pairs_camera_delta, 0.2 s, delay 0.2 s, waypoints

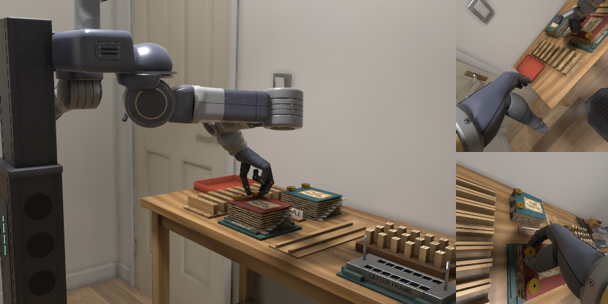R 79 114 1454, -2 98 18, 99 -1 14, 19, tips 15 29 124, 23 63 125, 6 64 125, -10 42 56, -22 42 51. L -270 -103 1593, -11 99 10, -92 -7 -39, 96, tips 15 12 123, 21 -106 124, 4 -106 125, -13 -107 122, -28 -104 102. Base. Camera 443, 2 -98 -18

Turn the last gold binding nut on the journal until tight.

R: position x=+0 y=+0 z=+0 rotation rx=-0.7 ry=+8.2 rz=+1.7 grip=-14 thumb thumb_x=+0 thumb_y=+13 thumb_z=-4 index index_x=-1 index_y=-6 index_z=-2 middle middle_x=+0 middle_y=-7 middle_z=-3 ring ring_x=+0 ring_y=+0 ring_z=+0 little little_x=+1 little_y=-1 little_z=+1 | L: position x=+0 y=+0 z=-1 rotation rx=+0.3 ry=+0.0 rz=+0.2 | base forward=-1 left=+0 turn_left=+0.0
